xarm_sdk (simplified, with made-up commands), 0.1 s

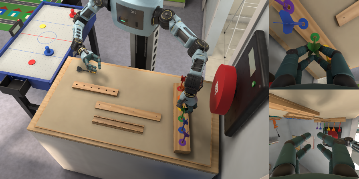R 451 -53 121, 33 92 -18, -94 34 0, 15, tips 18 -16 131, 19 16 131, -19 16 131, -19 -16 131. L 486 550 147, 1 6 -100, -32 -95 -6, 0, tips 18 8 129, 19 -8 130, -19 -5 130, -19 4 129. Base. Camera 1136 592 1142, -51 -28 -81, -48 88 0
right.set_servo_cartesian([450.9, -52.9, 120.9, 179.5, 79.4, -110.4])
right.set_gripper_position(117)
right.move_thumb(18.2, -15.7, 131.3)
right.move_index(18.6, 15.9, 131.3)
right.move_middle(-18.6, 16.4, 131.4)
right.move_ring(-18.6, -16.1, 131.3)
left.set_servo_cartesian([485.7, 549.6, 147.0, -176.6, 0.5, -18.4])
left.set_gripper_position(0)
left.move_thumb(18.2, 7.5, 128.6)
left.move_index(18.6, -7.6, 130.1)
left.move_middle(-18.6, -4.5, 129.7)
left.move_ring(-18.6, 4.4, 129.4)
base.move(0.0, 0.0, 0.0)

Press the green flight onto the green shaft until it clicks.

right.set_servo_cartesian([451.9, -52.1, 120.7, 179.3, 79.3, -110.6])
right.set_gripper_position(118)
right.move_thumb(18.2, -15.8, 131.3)
right.move_index(18.6, 16.0, 131.4)
right.move_middle(-18.6, 16.3, 131.6)
right.move_ring(-18.6, -16.1, 131.5)
left.set_servo_cartesian([492.8, 560.4, 138.7, -176.9, 1.2, -55.7])
left.move_thumb(18.3, -22.2, 107.9)
left.move_index(18.6, 35.7, 89.2)
left.move_middle(-18.6, 36.5, 88.9)
left.move_ring(-18.6, -35.9, 89.3)
base.move(0.1, -0.1, 0.0)
